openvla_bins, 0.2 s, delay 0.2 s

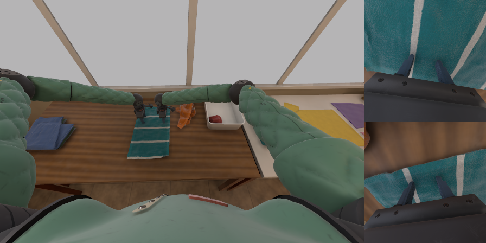R -147 -22 997, 0 61 80, 2 80 -61, 55. L -314 -20 995, 0 61 80, 2 80 -61, 55. Base. Head 0 52. Camera 795, 0 -61 -79

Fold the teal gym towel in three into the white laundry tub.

128 128 128 128 128 128 104 128 128 128 129 128 128 105 128 128 128 128 128
